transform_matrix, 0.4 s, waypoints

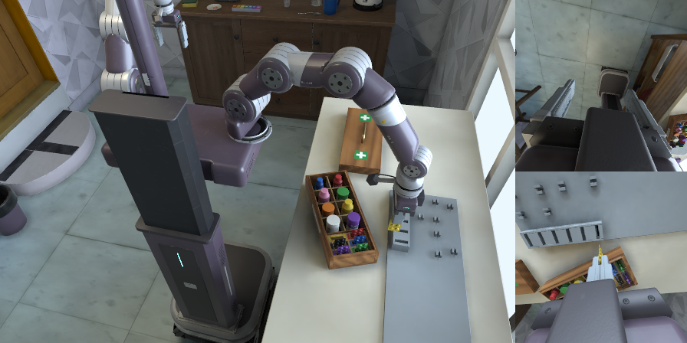R -40 -636 153, 1 0 -100, -100 -7 -1, 3. L 492 243 338, 0 0 -100, 0 -100 0, 94. Base. Camera -760 -489 1045, 66 23 -72, 26 -96 -7
right matrix: 0.071 -0.997 0.006 -0.040 -0.998 -0.071 -0.002 -0.636 0.003 -0.006 -1.000 0.153; gripper: 0.003
left matrix: 1.000 0.000 -0.001 0.492 0.000 -1.000 0.002 0.243 -0.001 -0.002 -1.000 0.338; gripper: 0.094
base: 0.000 0.000 0.000

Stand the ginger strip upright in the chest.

right matrix: 0.311 -0.950 -0.001 -0.060 -0.950 -0.311 0.006 -0.517 -0.006 -0.001 -1.000 0.161; gripper: 0.005
left matrix: 1.000 0.000 -0.002 0.492 0.000 -1.000 0.001 0.244 -0.002 -0.001 -1.000 0.338
